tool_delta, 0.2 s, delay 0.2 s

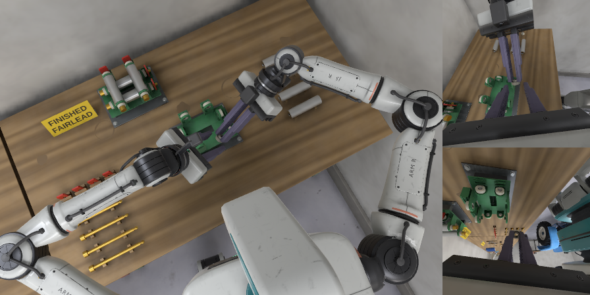R 1 950 270, -59 62 -52, 53 -19 -83, 14. L -26 949 247, 46 79 41, 66 0 -75, 42. Base. Camera 1128, 0 97 24, 100 1 0

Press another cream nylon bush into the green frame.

R500500500500500500486 L501500516499499501500 B500500500
